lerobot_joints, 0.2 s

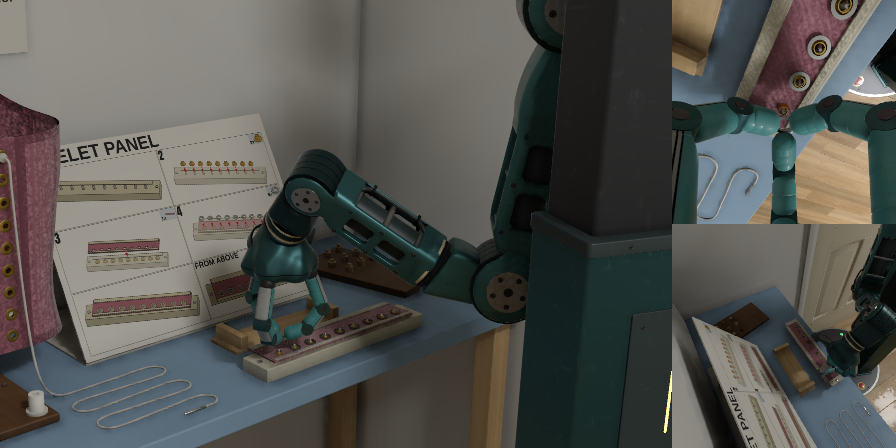R joints -65 2 122 -28 -93 -142, 267 278 794, 0 0 -100, -95 -31 0, 10, tips 0 -13 137, 12 7 137, -12 7 137. Torso joints 617. Base. Camera -1028 729 1391, 88 -36 -30, -37 -93 3
{"j1.pos": -64.9, "j2.pos": 1.7, "j3.pos": 121.5, "j4.pos": -27.9, "j5.pos": -93.2, "j6.pos": -142.4, "grip.pos": 7, "thumb_x.pos": 0.0, "thumb_y.pos": -12.7, "thumb_z.pos": 136.6, "index_x.pos": 11.8, "index_y.pos": 6.8, "index_z.pos": 136.8, "middle_x.pos": -12.0, "middle_y.pos": 6.9, "middle_z.pos": 136.8, "t1.pos": 616.9, "forward.pos": 0.0, "left.pos": 0.0, "turn_left.pos": 0.0}

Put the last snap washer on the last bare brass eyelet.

{"j1.pos": -65.1, "j2.pos": 1.1, "j3.pos": 119.4, "j4.pos": -28.0, "j5.pos": -90.9, "j6.pos": -140.9, "grip.pos": 0, "thumb_x.pos": 0.0, "thumb_y.pos": 0.3, "thumb_z.pos": 126.6, "index_x.pos": -7.2, "index_y.pos": -4.2, "index_z.pos": 118.8, "middle_x.pos": 7.0, "middle_y.pos": -4.1, "middle_z.pos": 118.8, "t1.pos": 616.9, "forward.pos": -0.1, "left.pos": -0.1, "turn_left.pos": 0.0}
